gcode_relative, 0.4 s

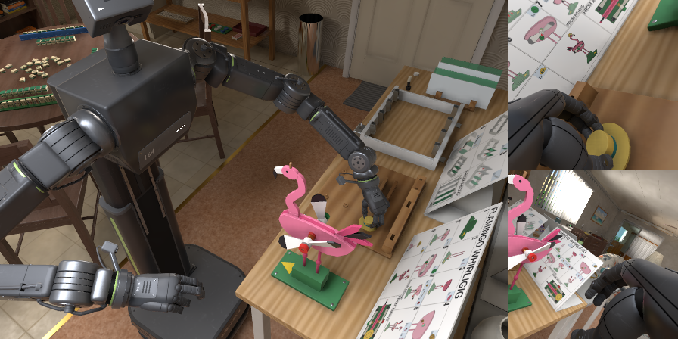R 413 -280 309, 26 41 -88, 82 38 42, 36, tips 13 15 105, 20 64 106, 5 64 105, -8 34 55, -18 32 50. L 612 298 26, 0 0 -100, -85 52 0, 23, tips 13 -21 104, 20 -57 105, 5 -56 105, -8 -34 49, -17 -33 45. Base. Camera 733 -494 981, -41 59 -70, 84 53 -4

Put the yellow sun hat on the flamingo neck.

T1 G91 G1 X0.0 Y0.0 Z0.0 A0.0 B0.0 C0.0 S36.6
T2 G91 G1 X-5.1 Y-22.7 Z78.1 A-1.4 B-0.2 C-5.2 S8.3
T2 M100 (little) -0.3 -1.0 -0.8
